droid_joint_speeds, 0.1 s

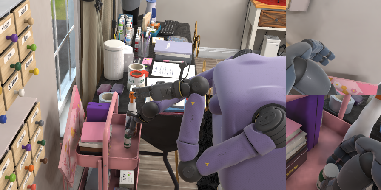R joints 57 20 -66 88 17 -103 142, 577 -164 791, 35 20 -92, 16 -98 -15, 26, tips 17 19 105, 26 60 106, 7 60 106. L joints 56 4 -31 135 5 -109 106, 500 60 1157, 54 -75 -39, -79 -61 8, 83, tips 17 11 104, 26 -92 107, 7 -92 107. Torso joints 295. Camera 480 1273 1817, 2 -87 -50, -100 -6 5

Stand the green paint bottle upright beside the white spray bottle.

[-0.08, 0.01, -0.02, -0.04, -0.05, 0.10, 0.03, 0.86, 0.000, 0.000, 0.000, 0.000, 0.000, 0.000, 0.000, 0.000, 0.000, 0.00, 0.00, 0.00, 0.00, 0.00, 0.00, 0.00, 0.00, 0.000, 0.000, 0.000, 0.000, 0.000, 0.000, 0.000, 0.000, 0.000, 0.000]
